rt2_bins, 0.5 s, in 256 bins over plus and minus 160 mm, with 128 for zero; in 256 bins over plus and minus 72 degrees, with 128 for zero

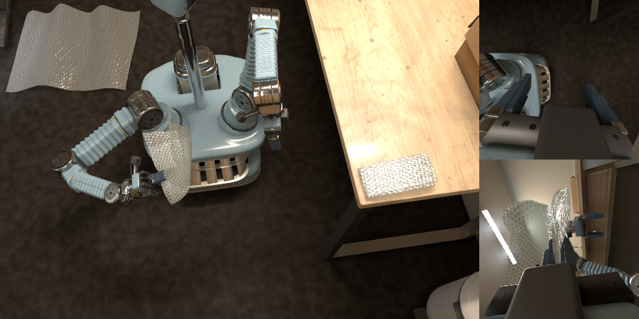R 431 -87 717, 0 86 51, 0 51 -86, 9. L 331 241 701, 3 14 -99, 98 -17 0, 93. Camera 950 89 1930, -40 2 -91, 14 99 -4

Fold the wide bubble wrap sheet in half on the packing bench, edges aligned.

0 128 128 165 128 128 128 240 128 128 165 128 128 128 2
